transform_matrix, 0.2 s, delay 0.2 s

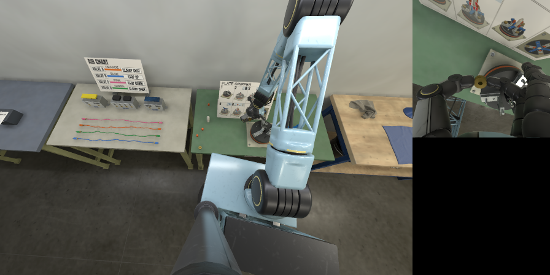R 583 25 141, 0 1 -100, 51 -86 -1, 21, tips 0 -25 158, 30 95 177, 0 19 160, -30 108 170. Camera -4 217 1072, 37 9 -92, 23 -97 0
matrix: 0.857 0.515 -0.001 0.583 0.515 -0.857 0.010 0.025 0.004 -0.009 -1.000 0.141; gripper: 0.021; thumb: 0.000 -0.025 0.158; index: 0.030 0.095 0.177; middle: 0.000 0.019 0.160; ring: -0.030 0.108 0.170

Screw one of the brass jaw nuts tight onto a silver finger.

matrix: 0.864 0.504 -0.009 0.612 0.504 -0.864 0.010 -0.064 -0.003 -0.013 -1.000 0.141; gripper: 0.006; thumb: 0.000 -0.019 0.155; index: 0.030 0.095 0.176; middle: 0.000 0.011 0.155
